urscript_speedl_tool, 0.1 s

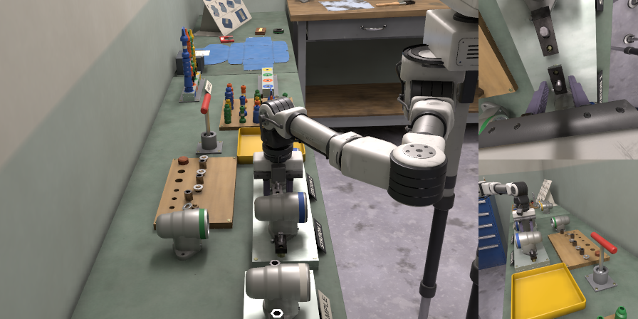R 59 683 1084, -1 100 1, 100 1 -2, 39. Base. Camera 746, -2 46 89, 100 5 0

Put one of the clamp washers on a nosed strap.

speedl(in_tool([0.076, -0.054, -0.201, 0.00, 0.00, 0.00]), a=5)
rq_move(165)
set_base([0.000, 0.000, 0.00])
